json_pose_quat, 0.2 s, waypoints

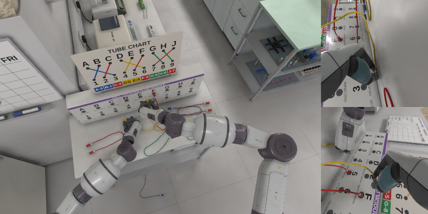R 900 -27 1087, 85 -18 -50, 24 97 5, 0, tips 16 45 153, 25 72 155, 9 56 79. L 908 121 895, 78 37 -50, -46 89 -6, 0, tips 21 -46 153, 24 -74 155, 9 -54 87. Base. Camera 427 47 2002, 42 -13 -90, -29 -96 0
{"right": {"position": [0.900, -0.027, 1.087], "rotation": [0.498, 0.117, 0.858, -0.039], "gripper": 0.000, "thumb": [0.016, 0.045, 0.153], "index": [0.025, 0.072, 0.155], "middle": [0.009, 0.056, 0.079]}, "left": {"position": [0.908, 0.121, 0.895], "rotation": [0.491, -0.219, 0.838, 0.093], "gripper": 0.000, "thumb": [0.021, -0.046, 0.153], "index": [0.024, -0.074, 0.155], "middle": [0.009, -0.054, 0.087]}, "base": [0.000, 0.000, 0.000]}

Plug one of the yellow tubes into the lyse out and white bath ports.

{"right": {"position": [0.900, -0.027, 1.086], "thumb": [0.019, 0.057, 0.150], "index": [0.026, 0.060, 0.151]}, "left": {"position": [0.908, 0.122, 0.893], "rotation": [0.489, -0.218, 0.839, 0.095], "gripper": 0.001, "thumb": [0.022, -0.057, 0.150], "index": [0.026, -0.061, 0.151], "middle": [0.009, -0.054, 0.084]}}
